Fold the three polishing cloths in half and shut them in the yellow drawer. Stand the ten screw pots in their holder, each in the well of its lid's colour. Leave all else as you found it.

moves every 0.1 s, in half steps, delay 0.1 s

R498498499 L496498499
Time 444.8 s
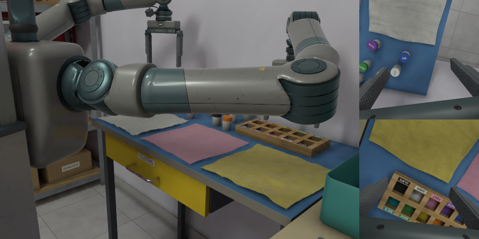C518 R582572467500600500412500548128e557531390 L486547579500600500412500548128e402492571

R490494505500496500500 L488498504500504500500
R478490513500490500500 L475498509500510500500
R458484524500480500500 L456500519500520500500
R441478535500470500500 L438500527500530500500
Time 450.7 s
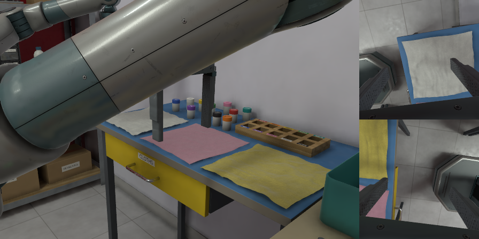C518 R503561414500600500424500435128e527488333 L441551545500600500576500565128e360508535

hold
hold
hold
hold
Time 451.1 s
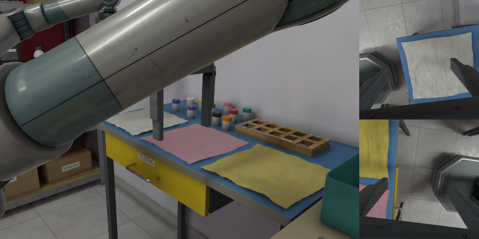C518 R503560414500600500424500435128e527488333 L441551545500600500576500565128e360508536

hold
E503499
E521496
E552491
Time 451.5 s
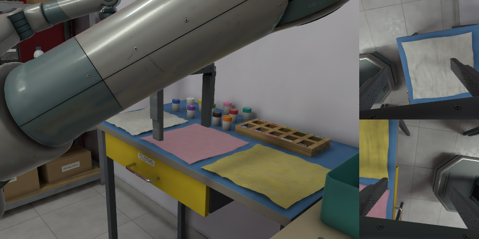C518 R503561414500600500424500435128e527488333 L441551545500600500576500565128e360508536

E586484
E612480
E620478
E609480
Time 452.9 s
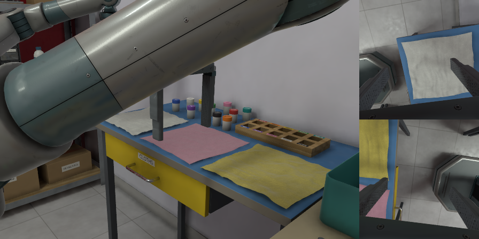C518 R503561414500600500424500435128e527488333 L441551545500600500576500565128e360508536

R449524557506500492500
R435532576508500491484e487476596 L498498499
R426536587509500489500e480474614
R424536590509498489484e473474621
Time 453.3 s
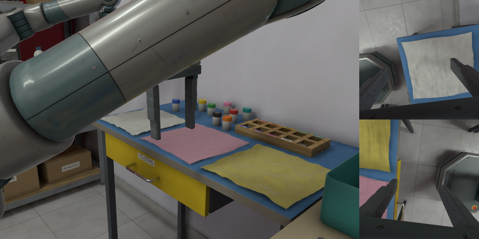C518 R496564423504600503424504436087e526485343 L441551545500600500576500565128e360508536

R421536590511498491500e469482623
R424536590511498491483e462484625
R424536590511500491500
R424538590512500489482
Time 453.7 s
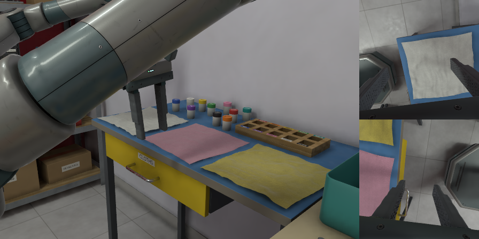C518 R483571439510599508425513435054e520480365 L441551545500600500576500565128e360508536

R426542590512500489500
R433550585512498489492e442508618
R447556578511498491500
R462562567508500494500
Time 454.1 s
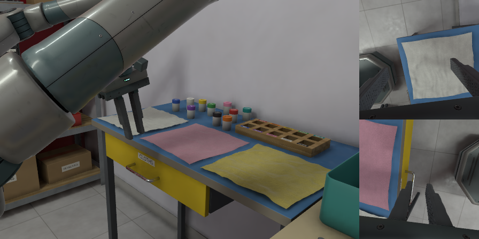C518 R470579455517598513426521436028e511480387 L441551545500600500576500565128e360508536

R476566556
R488570545
R499572536
R507574529e498548543
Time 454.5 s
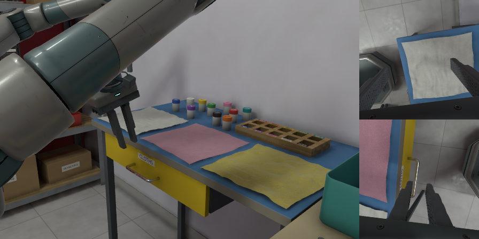C518 R465592467520597516426525437027e505488404 L441551545500600500576500565128e360508536

R509574526e500552540
R512572526e500552537
R509562521
R508548515
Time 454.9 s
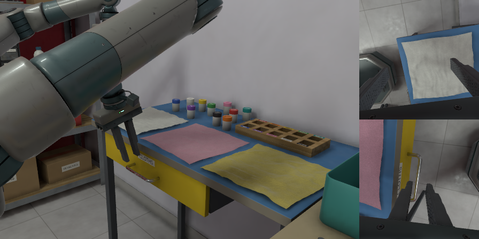C518 R466605472520597516426525437027e504497410 L441551545500600500576500565128e360508536

R505526507
hold
hold
hold
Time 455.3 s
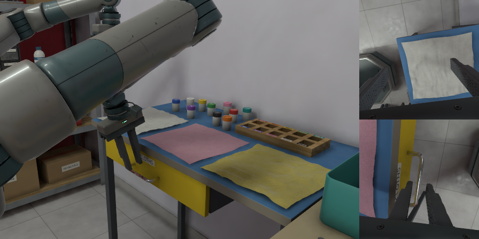C518 R467610474520597516427525437027e505499412 L441551545500600500576500565128e360508536

R502510501
R506524502
R509542505
R510554506
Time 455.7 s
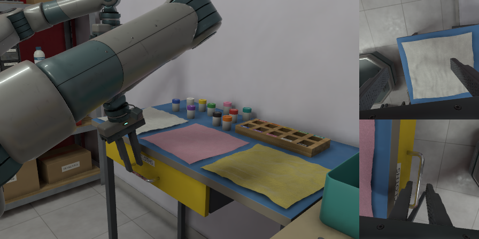C518 R468613474520597516427526437027e505501412 L441551545500600500576500565128e360508536

R510552506
R508542506
R506522502
R503510500
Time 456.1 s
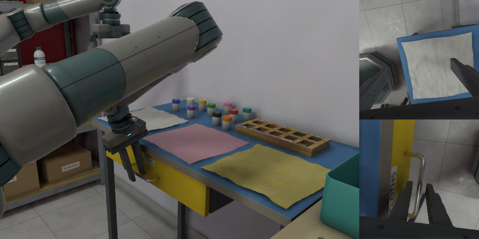C518 R469622476519597516427525437027e506509415 L441551545500600500576500565128e360508536

hold
hold
hold
R500498497500500500472
hold
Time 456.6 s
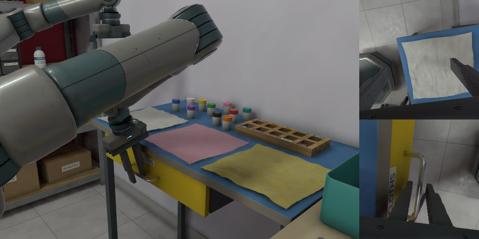C518 R470622476520597517427526437027e506509415 L441551545500600500576500565128e360508536

hold
hold
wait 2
R491498489
R481498482e493496505
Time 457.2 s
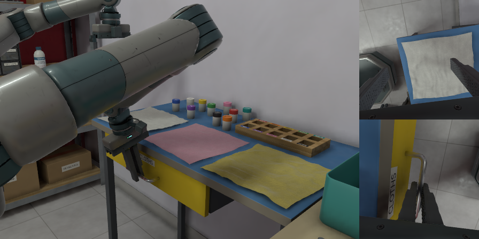C518 R470622476520597517427526436010e506509415 L441551545500600500576500565128e360508536

R466498469e488490508
R451498456
R442498448496502505500
R439498445492502509500
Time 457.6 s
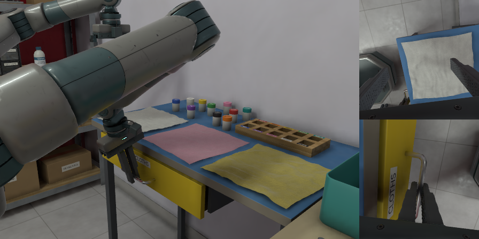C518 R465622471520596517427526436010e504507416 L441551545500600500576500565128e360507536

R439498445490502512500
R437498447490502512500
R437498447490502512500
R437500447491502513500e496506505
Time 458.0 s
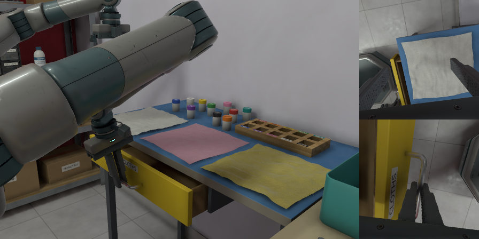C518 R457622465516598513426520435010e504507417 L441551545500600500576500565128e360507536

R437500447490502515500
R437500447490502515500
R437500447490502515500
R437500447491502513500
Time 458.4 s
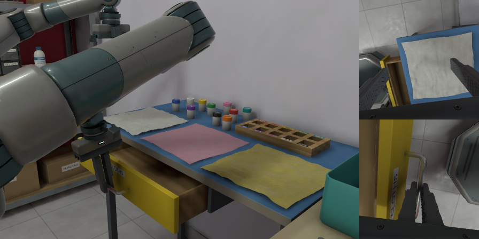C518 R447622456509599507425511434010e502507418 L441551545500600500576500565128e360508535

R437500447491502513500
R439500448491502513500
R444500455491502513500
R454500464492502512500
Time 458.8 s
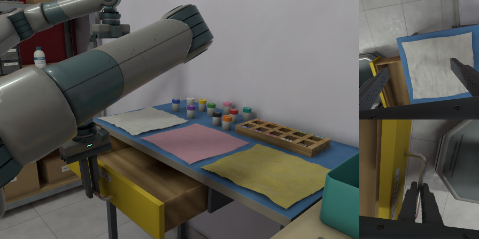C518 R439622449504600503425505434010e502509419 L441551545500600500576500565128e360508535

R468500476
R479500485
hold
hold
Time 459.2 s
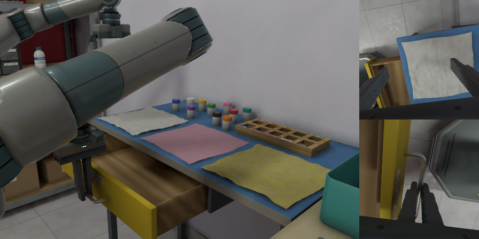C518 R436622446502600500425502434010e502510419 L441551545500600500576500565128e360508535

hold
R480500486e496504505
R473500480e494502508
R467500474e488502511
R468500476
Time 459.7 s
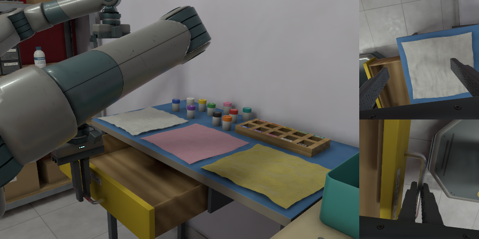C518 R434622445502600500425502434010e501509420 L441551545500600500576500565128e360508536

R474500481
hold
hold
hold
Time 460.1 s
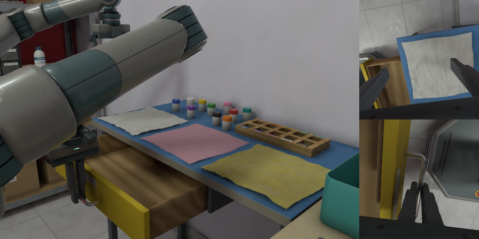C518 R432622443502600500425501434010e499509421 L441551545500600500576500565128e360508536

R480500486
R473500480
R467500474
R468500476
R474500481
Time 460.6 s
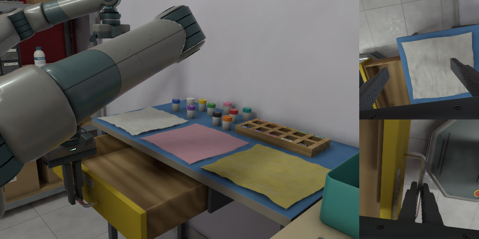C518 R430622441502600500425502434010e497509423 L441551545500600500576500565128e360508536

hold
hold
hold
R480500486
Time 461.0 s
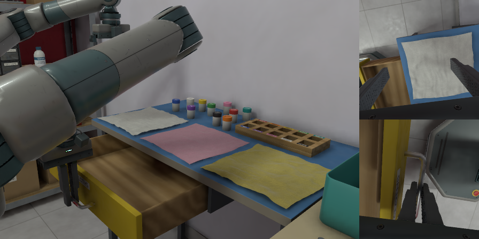C518 R428622440502600500425501434010e497509423 L441551545500600500576500565128e360508536

R473500480
R467500474
R468500476
R474500481
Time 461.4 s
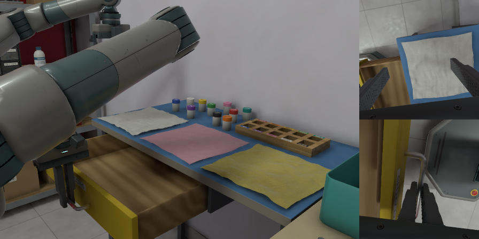C518 R426622437502600500425502434010e495509425 L441551545500600500576500565128e360508536

hold
hold
hold
R480500486
R473500480
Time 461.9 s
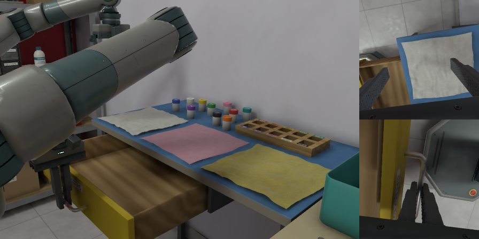C518 R425622436502600500425501434010e494509425 L441551545500600500576500565128e360508536

R467500474
R468500476
R474500481
hold
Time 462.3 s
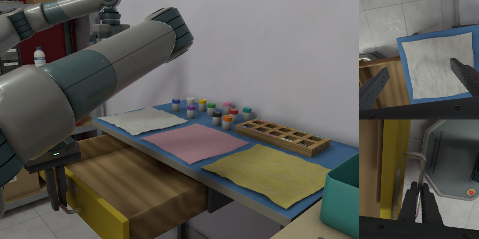C518 R422622434502600500425502434010e492510427 L441551545500600500576500565128e360508536

hold
hold
R480500486
R473500480
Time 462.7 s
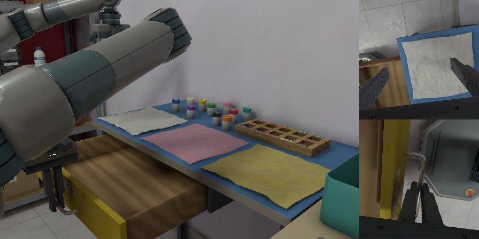C518 R421622433502600500425501434010e491510428 L441551545500600500576500565128e360508536

R467500474
R468500476
R474500481
hold
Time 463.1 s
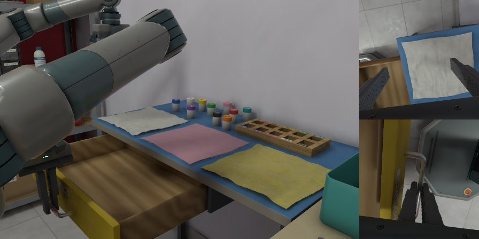C518 R418622430502600500425501434010e489510429 L441551545500600500576500565128e360508536

hold
hold
R491500495500502503518
R494500498
hold
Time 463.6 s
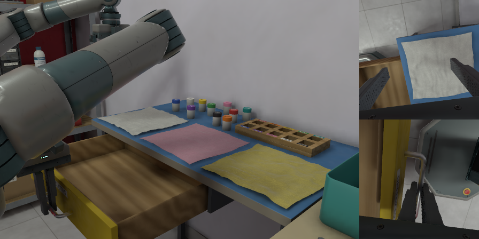C518 R417622430501600500425501434010e488510430 L441551545500600500576500565128e360508536

R502500501
hold
hold
hold
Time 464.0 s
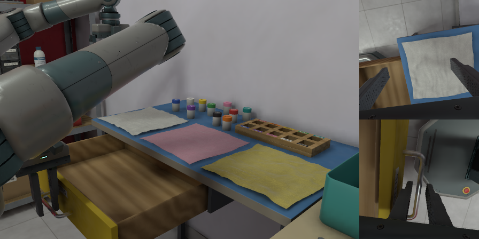C518 R416622430500600500424500435028e488511430 L441551545500600500576500565128e360508536

hold
R500482497
R500464497 L501498496
R498438499e507448477 L504496495
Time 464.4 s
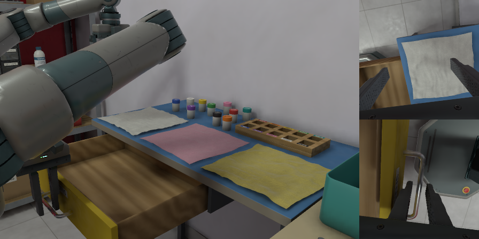C518 R416620430500600500424500435028e489509429 L441551545500600500576500565128e360508536

R498420499e509436468 L506496492
R498408499e512430461 L508496494
R500406497e515434458 L508498494
R503406497e518438455 L511500491
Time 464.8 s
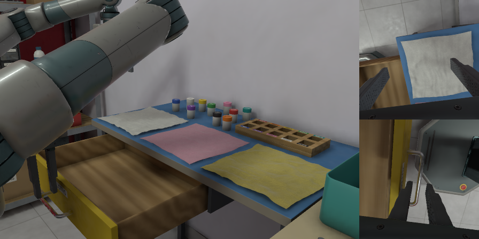C518 R416607430500600501424501435028e490500425 L442551545500600500576500565128e361507535

R508408499499500502504e521444450 L515502489500500500493
R531414503e542456438 L521504484
R557424507500502500504e562472427 L528506479500500500490
R586438510500502500500e582490415 L536508473
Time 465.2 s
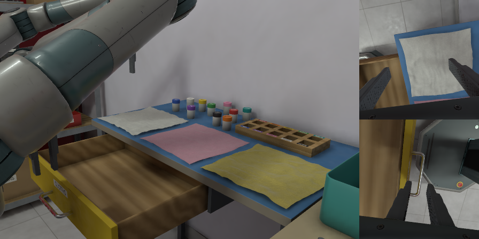C518 R419591430500600500424500435036e493489416 L445551543500600499576500565110e363507535

R603450511500502500504e586502408 L541512470500502500491
R612458514 L544512467
R613462515498502499505 L545514465500502500490
R613462515 L547514464
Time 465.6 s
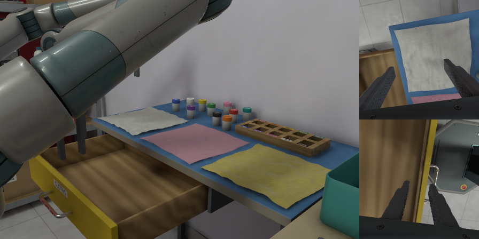C518 R437583433499600500424500435045e508488400 L452554538500600499577500564091e369507535

R613462515500502497505 L547514464501502498490
R613460515501502498500 L547514464
R613460515501502498504e547514420 L545516465500502500490
R614462518e538514427 L545518465
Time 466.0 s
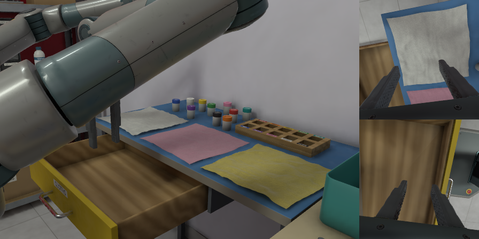C518 R460575436499600500423500436054e522492381 L461557532500600500577500563071e378508533

R615468519501502498505e532516438 L545518465500500500490
R616474525e527520450 L545518465
R614480529 L547520464
R611488534 L549524463500502500500e553504484
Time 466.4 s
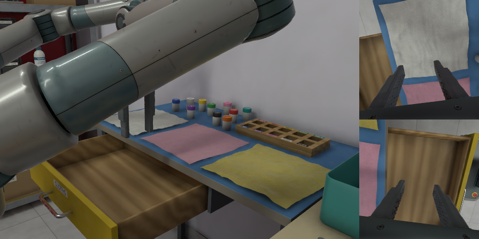C518 R477571440499600500422500437059e526494372 L469560527500600500577500563061e384508532

R604496538 L552528460
R598504542 L555530460
R596510545e508528512 L556532459
R592516549e506528521 L555534460
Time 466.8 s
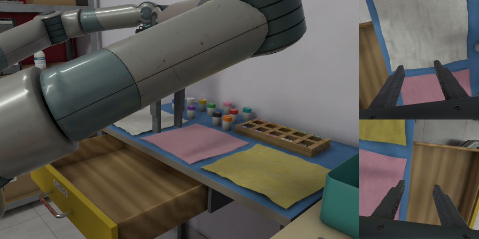C518 R496570447499600500422499437059e529499369 L478566520499600500578501563061e393509529

R589520552e502528528 L553536459
R587524552e501532535 L551538462
R585526554e500534540 L551538462
R585528554e498534543 L551538462
